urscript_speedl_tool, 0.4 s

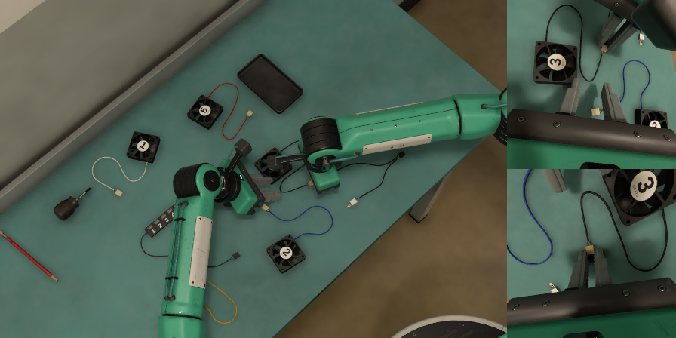R 80 1476 550, 0 100 0, -34 0 94, 9. L -18 1454 522, 66 73 20, 48 -20 -85, 30. Base. Camera 1489, -3 93 36, 100 4 0

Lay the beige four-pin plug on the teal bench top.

speedl(in_tool([0.001, 0.000, -0.008, -0.02, 0.01, -0.01]), a=5) # right
rq_move(255) # right
speedl(in_tool([0.005, 0.002, -0.003, -0.06, -0.03, -0.12]), a=5) # left
rq_move(185) # left
set_base([0.000, 0.000, 0.000])
